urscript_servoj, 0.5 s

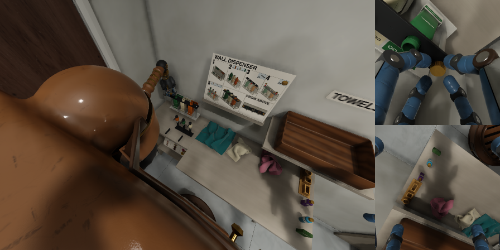R joints 83 74 -70 127 88 -115 -49, 487 -453 469, 0 0 -100, 0 100 0, 195, tips 0 -110 179, 109 0 179, 0 109 179, -109 0 179. L joints 74 54 -54 64 45 -89 -18, 625 815 200, 18 4 -98, -97 -15 -19, 34, tips 0 27 178, 27 0 179, 0 -27 179, -27 1 179. Torso joints 510. Base. Head 45 53. Camera 87 54 946, 42 42 -80, 71 -70 0
servoj([1.4463, 1.2879, -1.2236, 2.2123, 1.5394, -2.0131, -0.8618]) # right
rq_move(0) # right
set_thumb([0.000, -0.110, 0.179]) # right
set_index([0.109, 0.000, 0.179]) # right
set_middle([0.000, 0.109, 0.179]) # right
set_ring([-0.109, 0.000, 0.179]) # right
servoj([1.2993, 0.9396, -0.9497, 1.1148, 0.7773, -1.5475, -0.3056]) # left
rq_move(211) # left
set_thumb([0.000, 0.027, 0.178]) # left
set_index([0.027, 0.000, 0.179]) # left
set_middle([0.000, -0.027, 0.179]) # left
set_ring([-0.027, 0.001, 0.179]) # left
set_torso([0.510])
set_base([0.000, 0.000, 0.0000])
set_head([0.7896, 0.9303])

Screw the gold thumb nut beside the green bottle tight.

servoj([1.4457, 1.2893, -1.2214, 2.2119, 1.5421, -2.0138, -0.8610]) # right
servoj([1.2375, 0.8853, -0.7876, 1.1127, 0.6551, -1.6018, 0.6336]) # left
rq_move(209) # left
set_thumb([0.000, 0.028, 0.179]) # left
set_ring([-0.026, 0.001, 0.179]) # left
set_torso([0.509])
set_base([0.000, 0.000, -0.0003])
